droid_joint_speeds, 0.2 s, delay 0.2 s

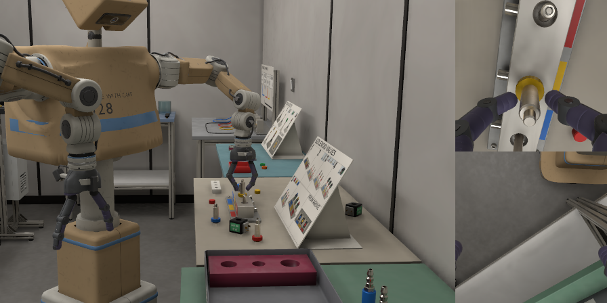R joints 109 47 -122 129 -68 -2 78, 298 -302 1018, 1 0 -100, 0 100 0, 126, tips 0 -74 146, 0 74 147. L joints 82 99 -111 117 -63 -12 157, 174 521 937, 0 0 -100, -62 -79 0, 26, tips 0 21 146, 0 -21 147. Torso joints 630. Base. Camera 1217 -1086 1426, -56 81 -19, 82 57 1

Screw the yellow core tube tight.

[0.00, 0.00, 0.00, 0.00, 0.00, 0.00, 0.00, 0.00, 0.000, 0.000, 0.000, 0.000, 0.000, 0.000, 0.00, 0.03, 0.01, 0.01, 0.01, 0.01, -0.01, 0.81, 0.000, -0.016, 0.000, 0.000, 0.012, 0.000, 0.000, 0.000, 0.000, 0.00]
